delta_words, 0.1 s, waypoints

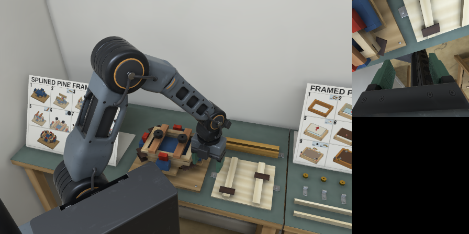R 71 735 706, -1 100 0, 88 1 -48, 70. Base. Camera 882, -3 61 79, 100 4 0

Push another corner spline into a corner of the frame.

R right 59 down 68 near 23 ccw 9 tipright 1 B500500500
